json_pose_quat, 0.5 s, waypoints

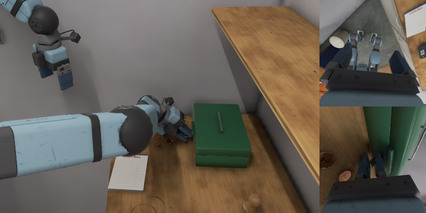R 799 -318 31, 48 -60 -65, 45 -47 76, 15. L 510 -38 271, 0 0 -100, 0 -100 0, 94. Camera 126 -787 719, 61 54 -57, 66 -75 1
{"right": {"position": [0.799, -0.318, 0.031], "rotation": [0.400, 0.847, 0.325, 0.128], "gripper": 0.015}, "left": {"position": [0.510, -0.038, 0.271], "rotation": [0.000, 1.000, 0.000, 0.000], "gripper": 0.094}}

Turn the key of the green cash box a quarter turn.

{"right": {"position": [0.799, -0.317, 0.030], "rotation": [0.390, 0.870, 0.252, 0.163], "gripper": 0.025}}
